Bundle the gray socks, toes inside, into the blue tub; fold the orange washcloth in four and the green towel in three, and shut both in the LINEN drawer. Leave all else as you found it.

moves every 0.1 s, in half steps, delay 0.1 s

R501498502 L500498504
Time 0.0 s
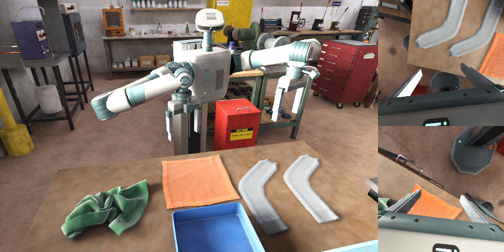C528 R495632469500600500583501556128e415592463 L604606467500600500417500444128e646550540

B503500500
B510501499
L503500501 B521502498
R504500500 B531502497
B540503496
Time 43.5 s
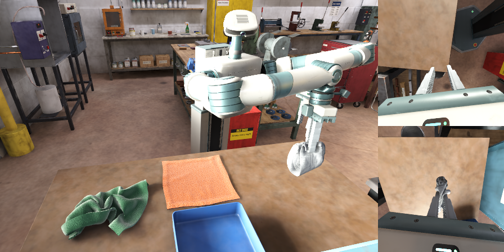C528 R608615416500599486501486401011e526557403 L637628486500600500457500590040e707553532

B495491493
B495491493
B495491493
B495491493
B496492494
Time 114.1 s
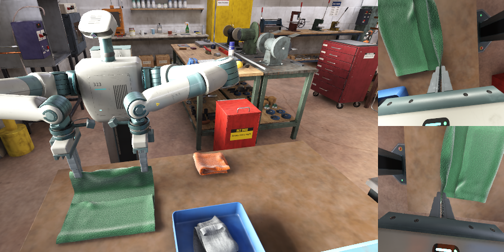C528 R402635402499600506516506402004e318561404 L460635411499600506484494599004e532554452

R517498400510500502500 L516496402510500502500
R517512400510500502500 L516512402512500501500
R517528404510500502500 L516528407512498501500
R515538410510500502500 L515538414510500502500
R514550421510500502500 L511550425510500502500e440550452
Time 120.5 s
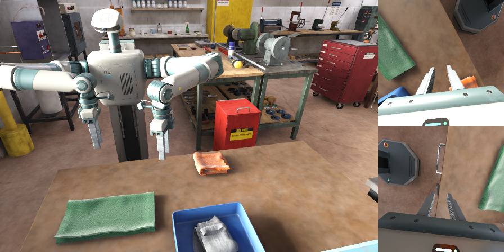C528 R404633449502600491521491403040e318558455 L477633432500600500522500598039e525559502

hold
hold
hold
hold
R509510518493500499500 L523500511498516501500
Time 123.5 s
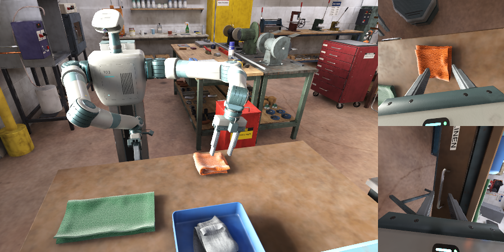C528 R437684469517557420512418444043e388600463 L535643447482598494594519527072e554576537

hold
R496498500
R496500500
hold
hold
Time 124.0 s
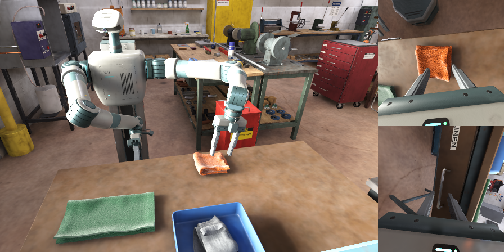C528 R437685469517557420512418444043e388600463 L535643447482598494594519527072e554576537

R498498501
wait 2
R501508488 L503530505
R505520475500500500497 L506560508
R508530462e492502497 L506576508e498530496
R512532461 L503564505500500500500e499524494
R510530462 L499538503e497514490
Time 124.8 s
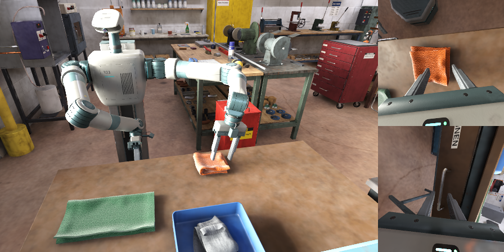C528 R437688466516557420512418444040e387601462 L536651448482598494594519527072e554579537

R507528465500500500497 L495516503
R504520476 L486506498
L475508495500500500487
R501502497 L465510493
R498498501502498499463 L460510491501500502476
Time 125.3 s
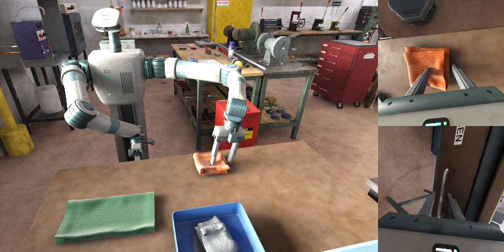C528 R439693459516557419512418444037e386602462 L535656448482598494595519527060e554580536

R498498501 L455512491
L465512493
L473512496500500500490
L484510499500500500490
L494512501502500499490
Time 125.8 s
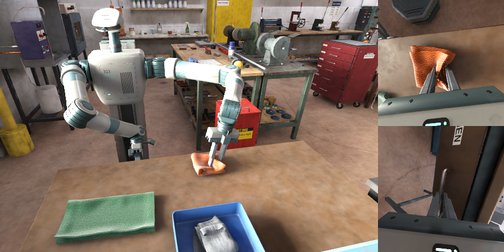C528 R440692458517557419512418444011e386601462 L528656446481598494594520527026e552581534

L495512503502500499490
L497514504502500499490
L497514504501500497490
L500514504501500497492
L500514504501500497492
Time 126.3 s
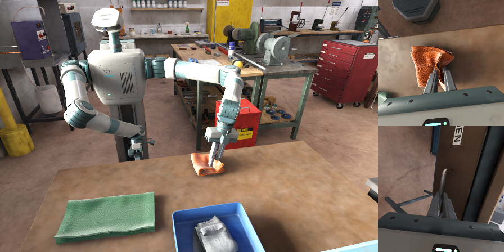C528 R440692459517557419512418444012e386601462 L528656445481598494594520526016e552581534

L500516504504500498492
hold
hold
hold
R493504517504500500500 L490470503503486496500e496482493
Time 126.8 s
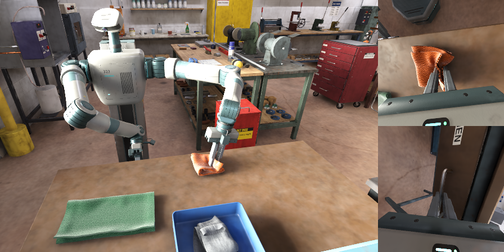C528 R440692459517557419512418444012e386601462 L528656445480598494594520526015e552581533

R491504531510500502500 L480428501504472496500e496462497
R487506549515500504500 L470400502506462495493e494448496
R483506569522500504500 L462392505507458496493
R480508584530500507500 L459408512507456496494
R479508587535500507500 L458426514505456497500
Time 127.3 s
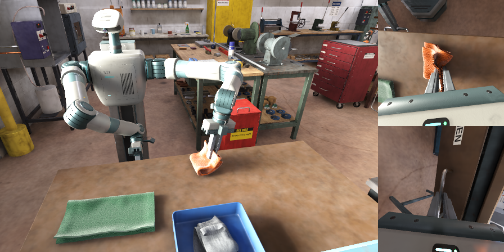C528 R438693465516562423513422439012e385602461 L523641445484599493587517547012e552572533

R480510589539500507500 L457440513505454497500
R479510591539500507500e479498490 L457444513505454497500
R478510594541500506500e479496490 L455448514507452496500
R478510594541500506500e479506493 L454450519507454496500
R479512596539500507500e481512494 L449458523507454496500
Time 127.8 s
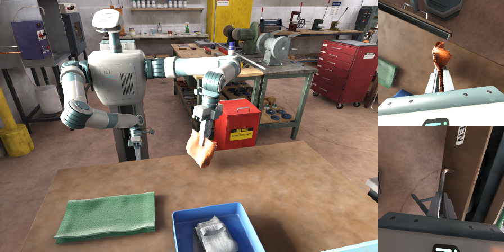C528 R435693481512580441517440422012e382600460 L514628448489599493566512574012e550565533

R479512596537500506500e485518496 L447466529505454497500
R478512598534500505500e491522500 L444476535505452497500
R478512598531500504500 L441486543505452497500
R477512601529500504500 L437494548505452497500
R477512601527500504500 L436500550507454496500
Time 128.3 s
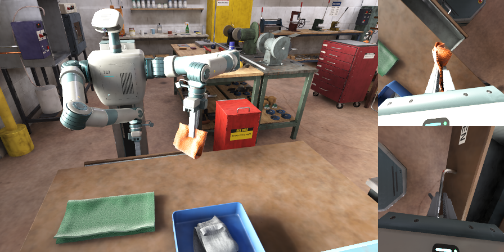C528 R431693497508590457519457412012e382602460 L504623454494600494540508591012e549561532

R477512601527500504500 L434502551508454498500e490482489
R477514601527500504500 L432502552508452498500e487476488
R479512600526500503500 L432502552505452497500
R477512601528500502500 L433504554505452497500
R479512600528500502500e503540514 L433504554505454497500
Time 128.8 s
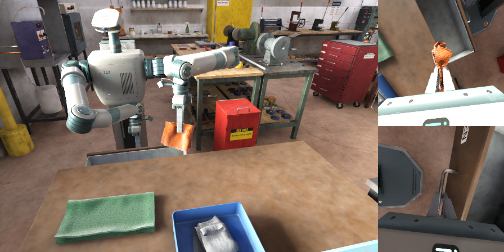C528 R427693516505596471520471406012e385609463 L490623465498600497507504600011e547556531

R479512596527500504500 L437502552506456499500
R484512571 L454500537506468499500
hold
L492498506
hold
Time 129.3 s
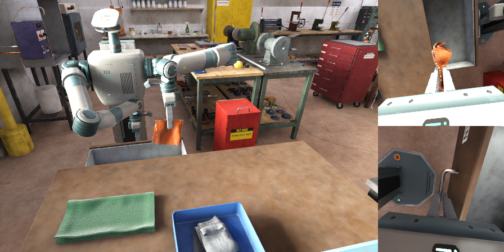C528 R424693531503599483521483404012e388614466 L479624474500600500481500598011e544553528

L499498503500498500500
hold
hold
hold
L496498502
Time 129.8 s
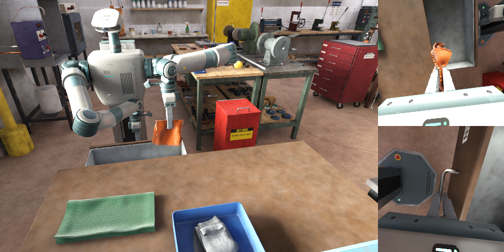C528 R424693531503599484521483404012e388614466 L479624474500600500480500598011e544553528

hold
hold
L497526504
R496510511506500499504 L496568506
L498606510500498500500
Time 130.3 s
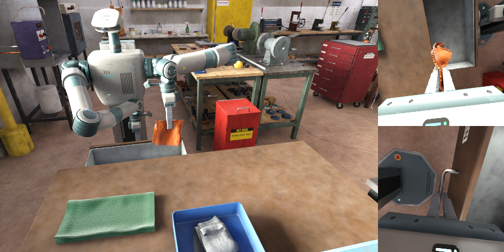C528 R424693531503599484521483404012e388614466 L478625474500600500480500598011e544553527

R498510510506500499510 L499624512e505562484
R497484513510500502509 L499628512e507560487
R499436507517502503506 L496626511
R496396502527500504500 L496626511
R496382491532500506500 L496628511
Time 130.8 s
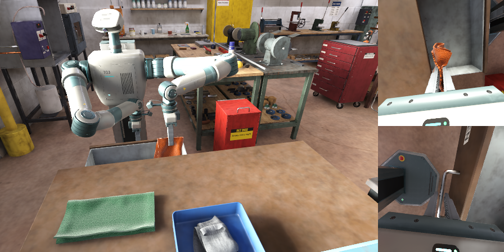C528 R424691533502599489521489403027e386613465 L479651476500600500480500598011e546566524

R494382479535500507500 L495624516
R491388469535500507500 L494618523e496562487
R483400453528500506500 L489604541e500558496
R471416434514500502500 L487586558e501552502
R462434416503500501500 L484574571
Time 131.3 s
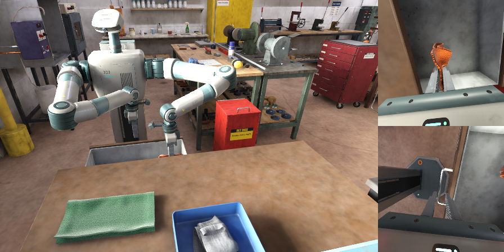C528 R422665526497599514520515403028e365596453 L477680481500600500480500598011e545583522

R454448404497500499500 L483566573
R451456397495500498500 L482560572
R449458394493500499500 L484556566
R448458392493500499500e389452493 L485554564
R449458394491500500500e394456498 L486554561
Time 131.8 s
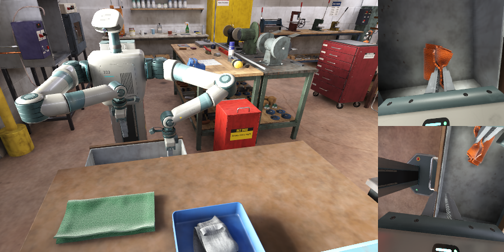C528 R413655507498599513521513403028e345588450 L475693494500600500480500598011e547591524

R449458394492500497500e395462506 L488542548
R449458394493500499500 L492522529
R458468416493500499500 L496508511500500500500
R475480450
L499500503
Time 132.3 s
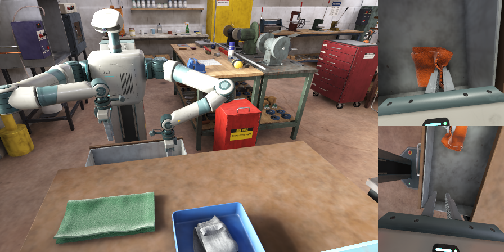C528 R403646484499600508521508402028e323580451 L473701503500600499480500598011e547598525

hold
hold
hold
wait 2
L497498508
L496496513500498500510
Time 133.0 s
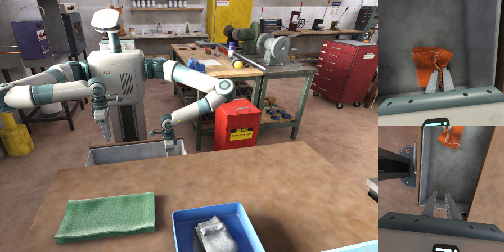C528 R402645482499600507521507402028e322579451 L473701503500600500480500598011e547598525

L496496518
L495486516500500500516
L496450509
L496410497500500500512e504440498
L495382482
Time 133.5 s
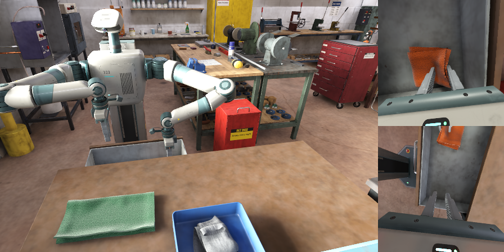C528 R402645482499600507521507402028e322579451 L472698506499600500480500598037e548597526

L491376469
L490376458
L486378451
L486378446
R497498495 L484382445e478422479
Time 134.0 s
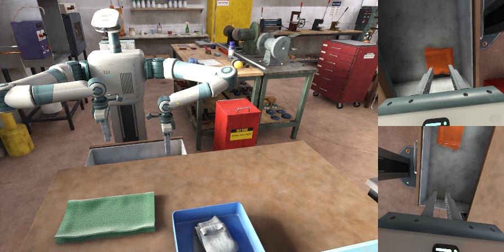C528 R402645482499600507521507402028e322579451 L471672499499600499479501598049e548580525

R494490456495500498500 L485392438e472424476
R491482411489500496500 L482404428499500498500e472436471
R487476377485500496500 L480422411496500497500e465454462
R487474363482500496500 L478436399492500497500e461462457
R486474361482500496500 L477452386490500498500
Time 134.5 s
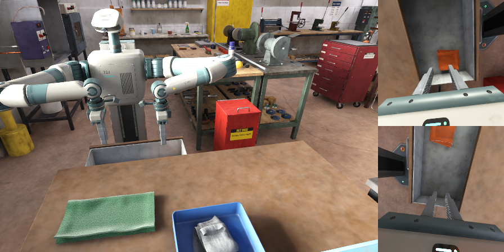C528 R401643469500600502521502402028e317578452 L468649484500600499479501598049e542564520

R489474362480500496500 L477460379489500496500
R492476363480500496500 L475468374489500496500
R496482363482500496500 L476470373487500497500
R503490364485502496500e510496497 L476472371487500497500e444492446
R510496365490502498505 L480476371487500497500e442496446
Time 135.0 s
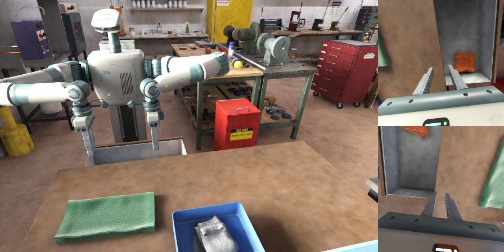C528 R399638439502599490521489403028e312576453 L462641457502600492479508598049e531560508

R519504368493502499500 L482484370490502498500e435502443
R525510367495504498510 L486494370491502500500e436512445
R527516368495504498500 L493504369493502499500e434520444
R529516367493504499524 L495512370493502499506e428528442
R530516368 L498516371495504498500e425536444
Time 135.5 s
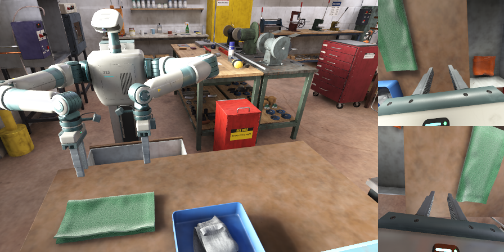C528 R402640409503599486518486403043e321576452 L459638429502599487480513597049e518560497

R529514376493502499500 L498518371495504498512e415540442
R521510413 L500518370493504499500e409542443
R511504459496502500500 L499518377e401542445
L498512416495502498500
L499506458
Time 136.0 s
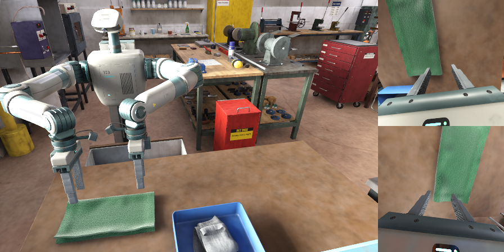C528 R407643387503599484517484403067e336578450 L458642400502599485483515597067e500567485

R502496504
hold
hold
hold
L499498503
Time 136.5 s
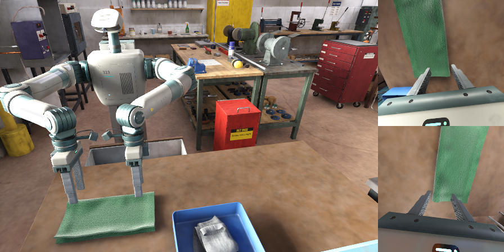C528 R407643387503598483516483403067e336578450 L458643395503599483484517597067e495569482

hold
R502498504
hold
hold
hold
R502532504500498500500 L497532504500498500500
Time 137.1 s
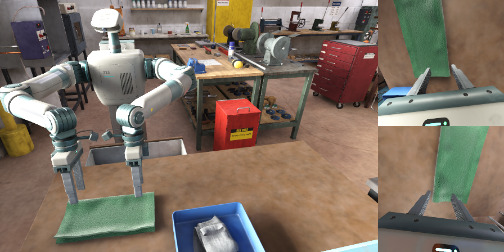C528 R407643387503598483516483403067e336578450 L458643395503598483484517597067e495569482

R504562504500494500500 L497562504500496500500
R503578505 L497578504500496500500
R501568502 L498568501
R499540503 L499540503
R499516503 L499518503
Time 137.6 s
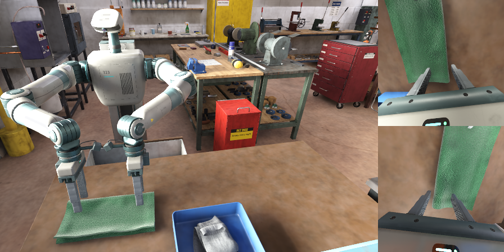C528 R408654387503599483519483403067e337585450 L457654395503599483482517597067e495576482

R501504493 L501504493
R504506482500500500489 L504506482500500500489
R506508472 L506508472
R505508466499500498475 L506508468500498500477
R507508465 L508510467
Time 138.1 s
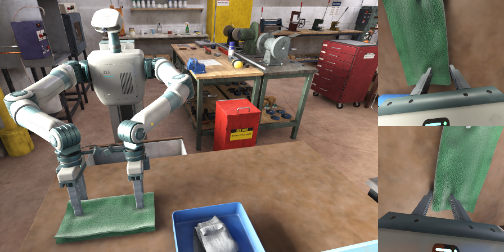C528 R408656385503599483519483403055e340586450 L458656393503599483482517597056e492579480

R505508470 L506508472
R504508480500500500490 L506508481499500498490
R502508490500500500490 L504508491500500500490
R499508498501500502490 L502510499500500500490
R497510499501500502490 L503510501500500500490
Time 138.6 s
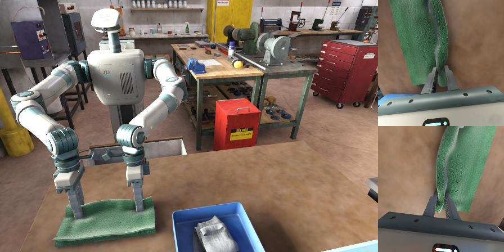C528 R409656379504598483519482403023e345587450 L459656387503598483481518597023e485581478

R498510501501500502492 L502510504502500499491
R498510501500500500492 L502510504502500499491
R498510501500500500493 L504514503502500499494
R498510501501502502493 L504512503502500499494
R498512501501502502494 L504512504503500501494
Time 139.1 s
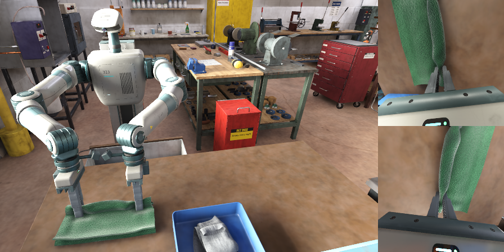C528 R409656379504598482519482404011e345587450 L458656386503598482481518596012e485581478

R498512501501500502495
R498512501503500501495 L504514504
hold
hold
R498512501500500500500
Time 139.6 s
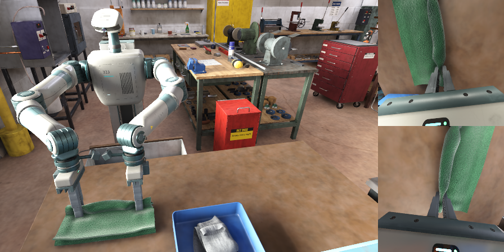C528 R409656379504598483519482403011e346587450 L458656386503598482481518596011e485581478

hold
hold
hold
R500466496493500499500 L506468499494498496500e509472504
R500418491486498498500 L506422495487498496500e523444511
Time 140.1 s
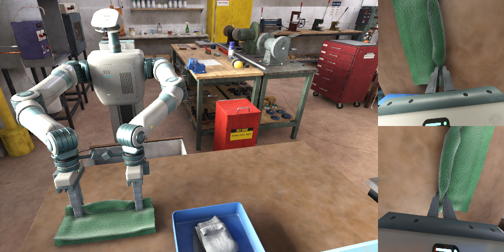C528 R410656379504598482519482403011e345587450 L458656386503598482481518596011e485581478

R496380502486498498500 L502382504487498496500e529422517
R491364522490498498500 L494364523490498498500e526420516
R484372548498498501500 L486370547498498501500e526426521
R479388564504498500500 L481388565505500502500e525434523
R477418583510500502500 L478418585510500502500
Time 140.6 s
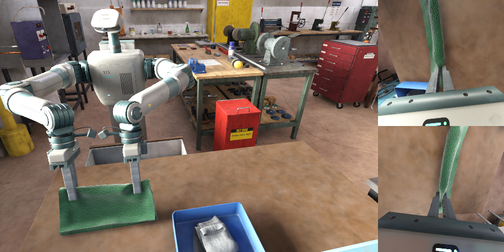C528 R409635381505597475520474405009e337574450 L458635388505597475480525595010e493565482

R474446600513500503500 L475446602512500501500
R474472618513500504500 L473472621513500503500
R471488629513500504500 L473488632513500503500e558478536
R472498635515500504500 L472498640513500504500e553480534
R471502638514500502500 L471502642515500504500e547482532
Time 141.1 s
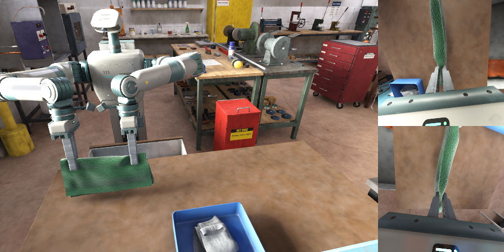C528 R403623405503598482520482404009e322567452 L452623413504598482480518596010e506554491

R471504638515500504500 L469504643515500504500e541486529
R471504638515500504500 L469504643515500504500e535490525
R470504636515500504500 L471504642515500504500e532492524
R472504635515500504500 L472504640515500504500e527492522
R473508630515500504500 L471510633515500504500
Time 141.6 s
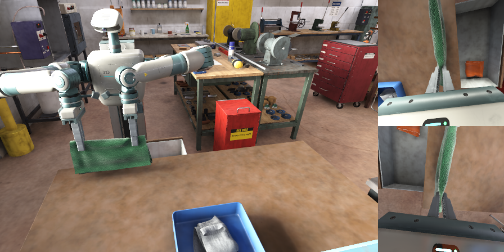C528 R397624431502599490520490403009e313567454 L446623440502599490479510597009e514550497

R474520623515500504500 L473520625514500502500
R479540600513500503500 L478538603513500503500
R483562578510500502500 L482560581510500502500
R489588550507500501500e490550498 L488588553e504546487
R495610530e494562496 L493610530e501560479
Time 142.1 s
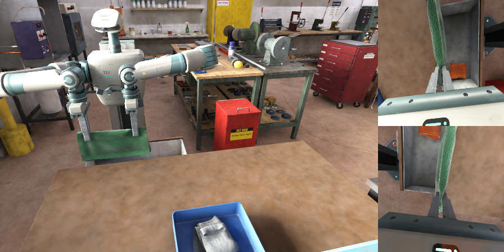C528 R392629454500600498520498402009e307570455 L441629465500600498479502598009e518551500

R498624514 L496624515503500501500e497570477
R499632507 L499632507
R499634503 L500634504
R500632504 L500634504
R498624514 L496626515
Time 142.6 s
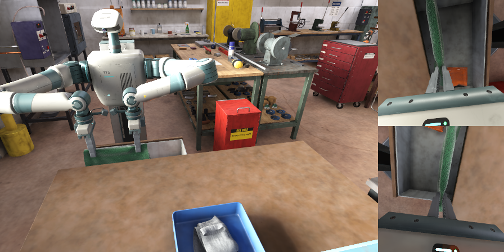C528 R391656458500600500520500402009e306586455 L441656468500600500479500598009e518566495

R495614530 L494614528e494574487
R489598550e498562510 L489598550e491564491
R485584568e496554511 L485584568e492558493
R484572575 L483572578
R484568575 L484566575
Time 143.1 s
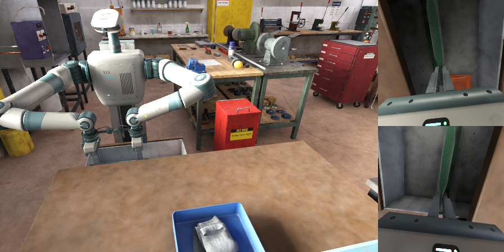C528 R390682466500600499521499402009e306603457 L439682477500600499479501598009e516585492

R485564568 L485562568
R485560564 L487560563
R487558563 L487560563
R489554559 L489554559
R492538542 L492538542
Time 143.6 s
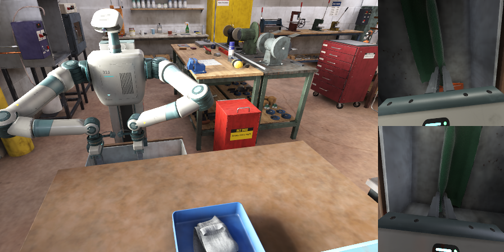C528 R387695479501600500521499402009e305613459 L436695490500600499479501598009e514595492

L496518522
hold
hold
R499498503501500502500
hold
